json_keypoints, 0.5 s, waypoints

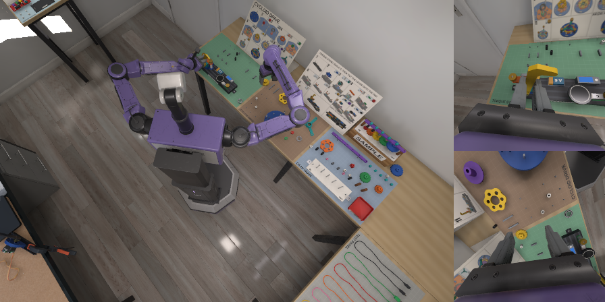R 488 -342 183, 0 0 -100, -54 84 0, 63. L 602 56 150, 74 -32 -59, -58 -74 -33, 17. Base. Camera -349 -288 1374, 30 8 -95, 16 -99 -4
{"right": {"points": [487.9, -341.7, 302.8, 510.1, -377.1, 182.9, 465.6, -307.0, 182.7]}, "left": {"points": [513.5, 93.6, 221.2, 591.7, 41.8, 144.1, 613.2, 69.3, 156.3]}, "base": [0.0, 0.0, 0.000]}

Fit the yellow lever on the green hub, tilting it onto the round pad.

{"right": {"points": [488.3, -341.1, 302.1, 510.2, -376.3, 182.1, 465.7, -306.2, 182.1]}, "left": {"points": [470.3, 40.2, 177.2, 570.2, 15.8, 113.6, 583.3, 32.4, 134.8]}, "base": [-0.7, 0.0, 0.000]}
